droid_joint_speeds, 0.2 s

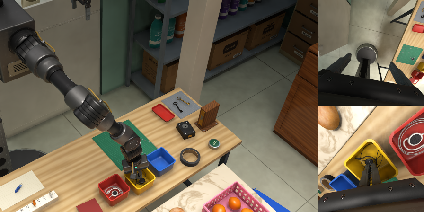R joints 30 88 -84 81 -24 1 -157, 292 -720 59, 21 -8 -97, -87 44 -23, 6. L joints 147 -8 -134 101 -27 46 -157, 457 -3 475, 0 0 -100, 0 -100 0, 110. Torso joints 873. Camera -514 -1579 1673, 51 50 -70, 76 -64 10

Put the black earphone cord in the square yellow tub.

[-0.03, -0.11, -0.01, -0.13, 0.01, 0.04, 0.05, 1.00, 0.01, 0.01, 0.00, 0.02, 0.00, -0.01, 0.00, 0.00, 0.000]
